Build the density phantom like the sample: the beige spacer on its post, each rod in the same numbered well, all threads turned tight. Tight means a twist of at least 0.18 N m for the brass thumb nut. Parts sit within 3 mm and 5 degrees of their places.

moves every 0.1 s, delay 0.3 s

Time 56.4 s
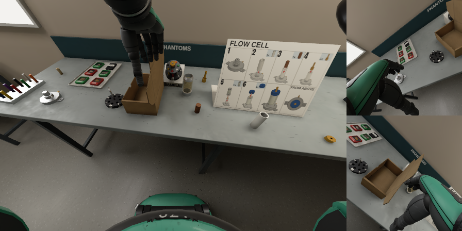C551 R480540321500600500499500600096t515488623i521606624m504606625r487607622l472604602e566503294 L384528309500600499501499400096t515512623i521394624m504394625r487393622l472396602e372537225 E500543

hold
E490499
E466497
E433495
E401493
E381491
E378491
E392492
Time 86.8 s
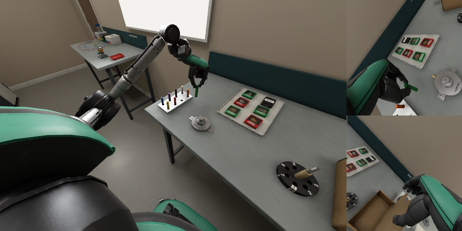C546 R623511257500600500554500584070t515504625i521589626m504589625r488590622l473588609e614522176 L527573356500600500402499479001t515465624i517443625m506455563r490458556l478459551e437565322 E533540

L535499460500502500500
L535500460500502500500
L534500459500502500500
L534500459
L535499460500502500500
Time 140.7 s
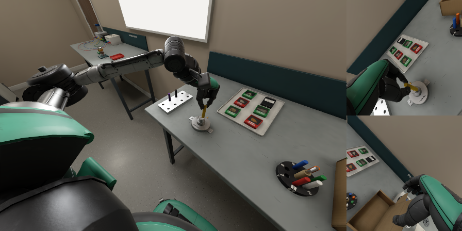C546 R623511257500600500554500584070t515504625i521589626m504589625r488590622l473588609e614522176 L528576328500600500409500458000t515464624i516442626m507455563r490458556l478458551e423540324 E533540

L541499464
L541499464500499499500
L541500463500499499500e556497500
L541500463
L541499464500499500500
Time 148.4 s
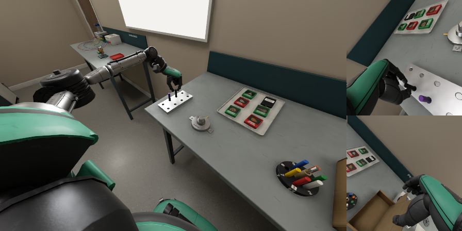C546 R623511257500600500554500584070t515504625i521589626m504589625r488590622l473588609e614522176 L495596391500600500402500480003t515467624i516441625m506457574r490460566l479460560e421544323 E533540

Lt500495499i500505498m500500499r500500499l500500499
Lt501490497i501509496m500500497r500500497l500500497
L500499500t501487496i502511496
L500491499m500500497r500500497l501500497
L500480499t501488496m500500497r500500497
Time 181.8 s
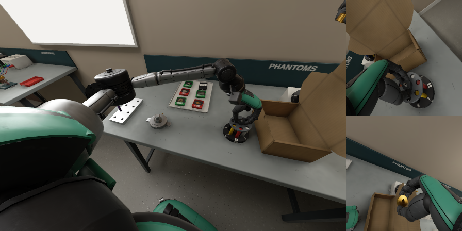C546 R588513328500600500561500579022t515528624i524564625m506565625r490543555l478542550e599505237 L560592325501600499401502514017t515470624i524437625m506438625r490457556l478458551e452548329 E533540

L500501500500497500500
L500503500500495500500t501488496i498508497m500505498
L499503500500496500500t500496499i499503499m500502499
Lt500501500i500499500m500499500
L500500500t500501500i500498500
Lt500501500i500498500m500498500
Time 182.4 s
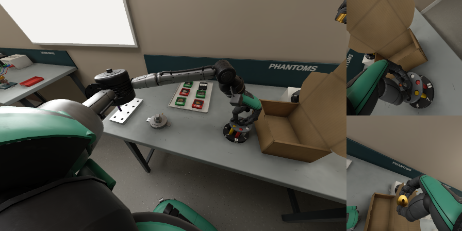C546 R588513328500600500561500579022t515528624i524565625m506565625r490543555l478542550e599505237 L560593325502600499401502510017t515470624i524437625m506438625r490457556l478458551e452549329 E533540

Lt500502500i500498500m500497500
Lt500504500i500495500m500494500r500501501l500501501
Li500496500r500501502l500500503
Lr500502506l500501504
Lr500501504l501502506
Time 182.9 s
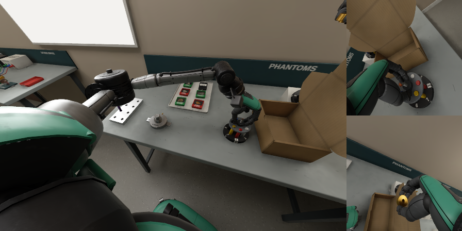C546 R588513328500600500561500579022t515528624i524565625m506565625r490543555l478542550e599505237 L560593325502600499400502509024t515473624i524434625m506435625r490457556l478458551e452549329 E533540

L500496500r501503504
L499488500r500502504l500500502
L494480500r500501503l500500502
Rt503516495 L483476501
L469479502r500499501e471487500
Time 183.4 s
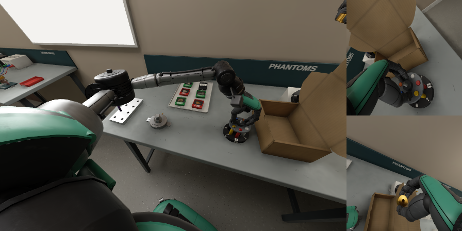C546 R588513328500600500561500579022t515528624i524565625m506565625r490543555l478542550e599505237 L560591325502600499400502509030t515476624i524430625m506430625r490461563l478460558e452548329 E533540

L456489503r500499501l501501501
L447498504500500501500r500499501
L444501505500500501500r500500501
Rt500516496i498491497 L444501505
L444501504500500501500
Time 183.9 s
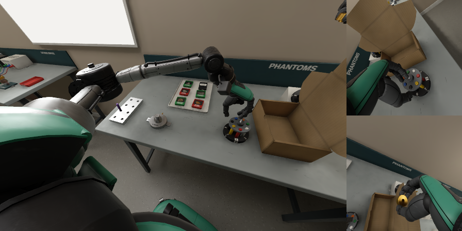C546 R588513328499600500561500579022t517528624i524565625m506565625r490543555l478542550e599505237 L545583326502600499400502509031t515476624i524430625m506430625r490460565l479461560e434543327 E533540

L445499504
L447495504500500501500
L456490503500500501500
L474483502
L491482501
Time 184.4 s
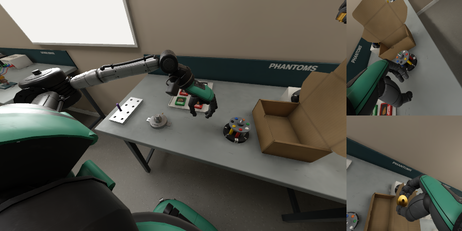C546 R588513328499600500561500579022t516528624i523565625m506565625r490543555l478542550e599505237 L512582329501600500400501508031t515476624i524430625m506430625r490460566l479461560e406539314 E533540

L499490501
L500497500
hold
hold
hold
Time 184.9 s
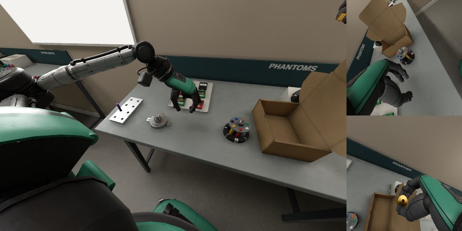C546 R588513328499600500561500579022t516528624i523565625m506565625r490543555l478542550e599505237 L505576330501600500400501508031t515476624i524430625m506430625r490460566l479461560e401537310 E533540

hold
Rt499516495i499492498 Lt509496501i501492501m500497501
Lt536479494i502473499m500484505r500501510l500501503
Lt550459480i502448488m500454501r497481544l498496524
Lt539444464i502442475m499435487r493432551l489467543
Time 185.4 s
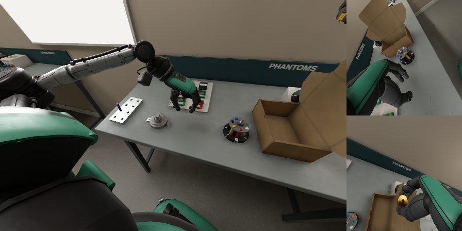C546 R588513328500600500561500579022t515528624i523565625m506565625r490543555l478542550e599505237 L505576329500600500400500508031t517475625i524428626m506430625r490460566l479461560e402537310 E533540

Lt505441456i500461478m498444478r493401519l485428529
Lt489460469m498469481r496419486l483424498
Lt493483486i500492492m499488490r500471487l490460488
Lt496496498i501498498m500498498r500494495
Lt497506508i502509508m500537518r501519512l500503502
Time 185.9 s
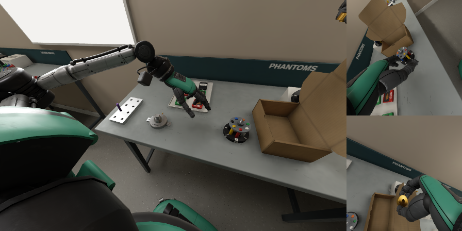C546 R588513328500600500561500579022t514528624i524565625m506565625r490543555l478542550e599505237 L505576329500600500400500508033t566408583i526363603m505358613r483378615l467408605e402537310 E533540

Lt489513515i502520516m501590506r504568512l504534513
Lt481518515i502523516m501600461r507596476l513570495
Lt478516509i501516510m501562442r505572442l516569463
Lm500516455r503527446l504539453
Rt502516496 Lt493505501i500507504m500500483l506507469
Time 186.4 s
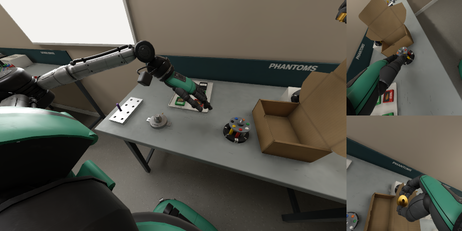C546 R588513328500600500561500579022t514528624i524565625m506565625r490543555l478542550e599505237 L505576329500600500400500508000t548412591i529378615m505444610r487436614l473425604e402537310 E533540

Lt499502501m500500494r500499493
L501500500t500502501m500500498l501499496
R497507499500497500500 L506502500500500498500t500501500
R493516499500494500500 L512505501500500494500
R488528499500490500500 L522510501499500490500
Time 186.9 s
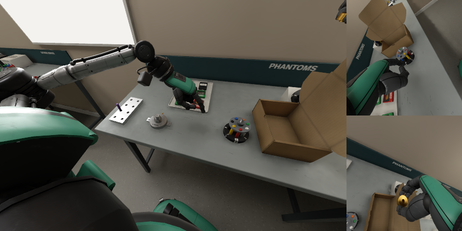C546 R588513328500600500561500579022t515528624i524565625m506565625r490543555l478542550e599505237 L505576330501600500400501508000t533421595i529389621m505460565r490463559l478463556e402537310 E533540

R483538498500486500500 L530513502498500486500
R481544498500483500500 L534516502498500484500e508507507
R480545498500483500500 L535517502499500483500
R480545498500483500500 L531520502500500485500
R480546498500483501500 L524526502499500488500
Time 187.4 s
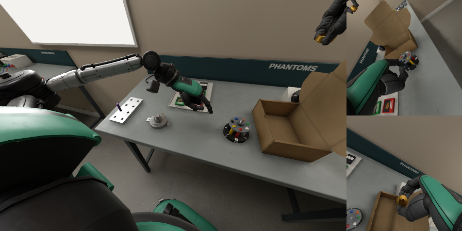C546 R582527327500600500546500589022t515528624i524565625m506565625r490543555l478542550e606514233 L516581330517598498402517508000t533422594i529390622m505460564r490463559l478463554e405540313 E533540

R480545497500483501500 L515532502499499492500
R480545497500483500500 L507537501
R481545498500483500500 L501533500
R480545498500483500500 L500525499
R481543497500483500500 L500513499
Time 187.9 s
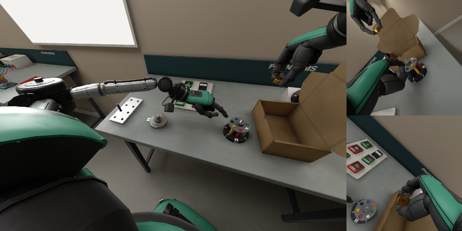C546 R571553326500600500516500599022t515528624i524565625m506565625r490543555l478542550e611527230 L530595331537593496407537507000t533422594i529390622m505460564r490463559l478463554e411548316 E533540

R483540497500484500500 L500504500
R488531498500487500500
R493522499500490500500
R497511500500494501500
hold
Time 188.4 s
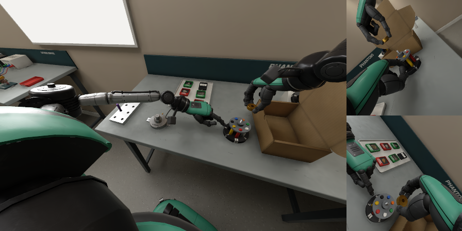C546 R561576325500600500484500599022t515528624i524565625m506565625r490543555l478542550e611538229 L530605331537593497408537507000t533422594i529390622m505460564r490463559l478463554e412550316 E533540

hold
hold
hold
Rt500516495e500493500
Re501481499
Re500472500
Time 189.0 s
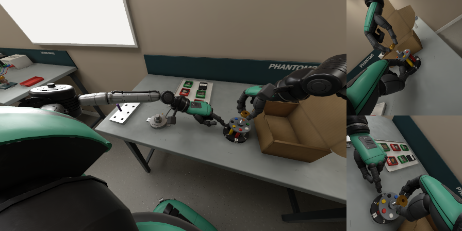C546 R560580325500600500477500597022t515528624i524565625m506565625r490543555l478542550e611539229 L530604331537593497408537507000t533422594i529390622m505460564r490463559l478463554e412550316 E533540

Re499471500
R499498500e497469500
Re496469499
Re494468500
Re492471501 Le500501500
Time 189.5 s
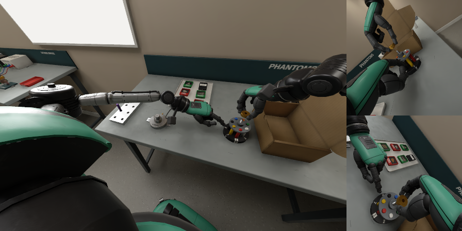C546 R560580325500600500477500597022t515528624i524565625m506565625r490543555l478542550e611526229 L530604331537593497408537507000t533422594i529390622m505460564r490463559l478463554e412550316 E533540

Re493480502
hold
hold
hold
hold
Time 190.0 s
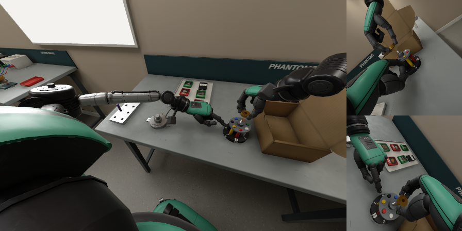C546 R560580325500600500477500597022t515528624i524565625m506565625r490543555l478542550e608514229 L530604331537593497408537507000t533422594i529390622m505460564r490463559l478463554e412550316 E533540

R499505497 L504505499
R498511495 L509511499
R498512497 L511514499
R500511499 L511514499
R500510499 L508512499
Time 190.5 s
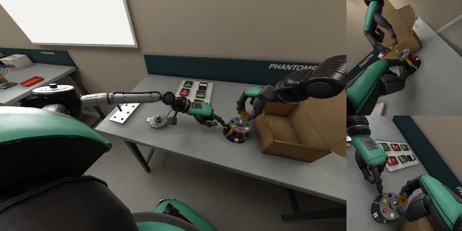C546 R560583324500600500477500597022t515528624i524565625m506565625r490543555l478542550e608515229 L532607331537593497408537507000t533422594i529390622m505460564r490463559l478463554e414552317 E533540

R499509499 L504509499
R499505499 L502505499
hold
R500501499
hold
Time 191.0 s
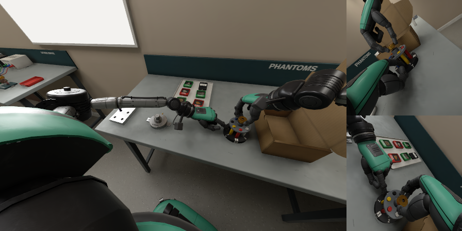C546 R559587324500600500477500597022t515528624i524565625m506565625r490543555l478542550e609517230 L536613330537593497408537507000t533422594i529390622m505460564r490463559l478463554e417555318 E533540

L499500500
L500505500
L500510500
L500512500i500499499
L499514500
L500514499500500501500i499504501
L501513499i498508504
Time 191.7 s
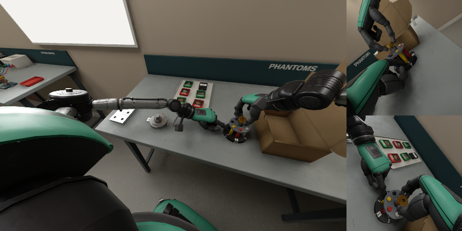C546 R560587324500600500477500597022t515528624i524565625m506565625r490543555l478542550e609517230 L536615331538592497408538507000t533422594i530385620m505460564r490463559l478463554e418557318 E533540

L501513500i499512505
L500514500i499514506
Rt502515496i498491497 L500513500
Li498518508
L500512500i498519508
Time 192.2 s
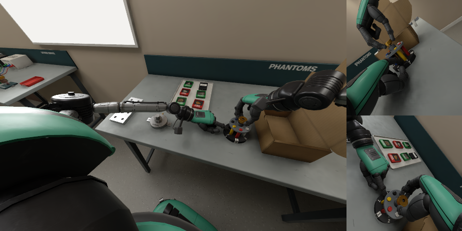C546 R560587324500600500478500597022t515528624i524565625m506565625r490543555l478542550e609517230 L536617331541591497409541507000t533422594i530379616m505460564r490463559l478463554e418559317 E533540

Li498521508
R500501500500501500500t502519494i499489497m500490496l500500501 Li498522509
R500501500500506500500t503527490i498485495m500486494r500500501 L499514500501500506500i497523509
R500501500500513500500t503529490i498484495m500485494 L499517500i497524509
R500501500499528500500t504528489e496502509 L499518500i497525509e505500503
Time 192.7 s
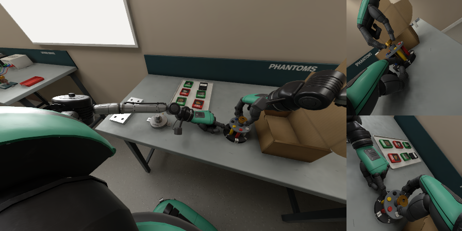C546 R560587324500600501478500598022t515528624i523565625m506565625r490543555l478542551e609517230 L536617331542591497410542507000t533422594i530380617m505460564r490463559l478463554e418560317 E533540

R500502501499542500500m500485493r500500499 L499519500i497526509e505500503
R500502501500549501500 L499519500i497528509e506499504
R500501502500551500500 L499520500i497529510
R500501502500551500500 Li497531510
R501501502500550500500 L498521501i496532510
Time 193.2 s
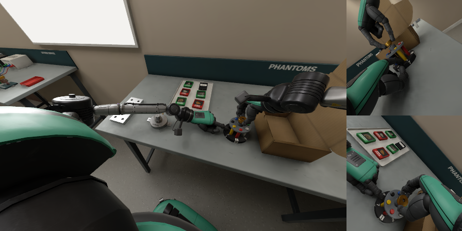C546 R560588324500600500526500596021t514529624i523565625m506566625r490543556l478542551e605516237 L537618331544590497410544506000t533422594i530380617m505460564r490463559l478463554e418561317 E533540

R501501502499550500500 Li496533510
R501501502499551500500e466507531 L499521500i496535510
R501501502500551500500t505527490i497483494e466506527 Li496537510
R502501502500550500500t504521493i498487496m499488496 Li496538510
R502501502500550501500t501507498i499496499m500496499 L498522501i496539510
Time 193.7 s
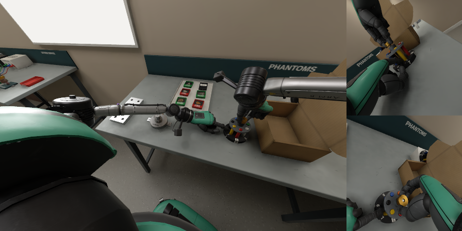C546 R560588325500600501593500536021t514529624i524565625m507566625r490543556l478542551e589517255 L537618331545589497411545506000t533422594i530380617m505460564r490463559l478463554e418561317 E533540

R501501502500547501500t499500500i500501500m500501500e478529517 Li496540510
R501500501499527500500t499499500i500501500m500502500
R502500500499503500500t499498500i500501500m500501500
R502499500500477500500i500501500m500502500e512485492
R502500501500458500500t500494500i500505500m500505500r500499501l500499501 Li496540509
